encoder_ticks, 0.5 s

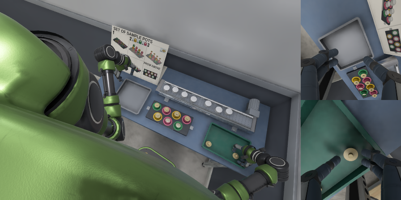R joints 34 -4 92 40 -88 89, 411 -360 34, 0 0 -100, -57 -82 0, 43, tips 0 -31 146, 12 30 147, -12 30 147. L joints 41 1 115 36 -96 125, 426 430 203, 0 0 -100, 91 -42 0, 53, tips 0 35 145, 12 -34 147, -12 -35 146. Torso joints 824. Base. Camera 84 34 928, 36 23 -91, 55 -84 0
2439,2000,3093,2505,1047,3060,43,0,-31,146,12,30,147,-12,30,147,2509,2060,3353,2458,961,3468,53,0,35,145,12,-34,147,-12,-35,146,824,0,0,2048

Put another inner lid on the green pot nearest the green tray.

2438,2001,3068,2503,1071,3042,27,0,-22,146,12,21,147,-12,21,147,2509,2060,3353,2458,961,3468,53,0,36,145,12,-35,147,-12,-36,146,824,0,0,2048
